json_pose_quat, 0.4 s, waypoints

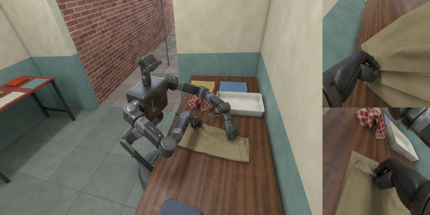R 319 123 17, 5 2 -100, 13 99 2, 3, tips 16 40 123, 21 58 124, 4 59 124, -12 57 122, -27 58 109. L 582 120 17, 14 5 -99, -57 82 -4, 5, tips 16 -39 123, 21 -57 124, 4 -60 125, -12 -56 121, -28 -58 109. Base. Camera 761 -824 986, -50 64 -58, 83 54 -13
{"right": {"position": [0.319, 0.123, 0.017], "rotation": [0.025, 0.067, 0.997, 0.010], "gripper": 0.003, "thumb": [0.016, 0.040, 0.123], "index": [0.021, 0.058, 0.124], "middle": [0.004, 0.059, 0.124], "ring": [-0.012, 0.057, 0.122], "little": [-0.027, 0.058, 0.109]}, "left": {"position": [0.582, 0.120, 0.017], "rotation": [0.074, -0.298, 0.952, 0.003], "gripper": 0.005, "thumb": [0.016, -0.039, 0.123], "index": [0.021, -0.057, 0.124], "middle": [0.004, -0.060, 0.125], "ring": [-0.012, -0.056, 0.121], "little": [-0.028, -0.058, 0.109]}, "base": [0.000, 0.000, 0.000]}

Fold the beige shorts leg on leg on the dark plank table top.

{"right": {"position": [0.319, 0.123, 0.016], "rotation": [0.025, 0.067, 0.997, 0.009], "gripper": 0.000, "thumb": [0.017, 0.049, 0.120], "index": [0.021, 0.053, 0.123], "middle": [0.004, 0.056, 0.123], "ring": [-0.012, 0.056, 0.122], "little": [-0.027, 0.057, 0.109]}, "left": {"position": [0.582, 0.121, 0.015], "rotation": [0.073, -0.298, 0.952, 0.005], "gripper": 0.000, "thumb": [0.016, -0.048, 0.121], "index": [0.021, -0.052, 0.123], "middle": [0.004, -0.056, 0.124], "ring": [-0.012, -0.055, 0.121], "little": [-0.028, -0.057, 0.109]}}
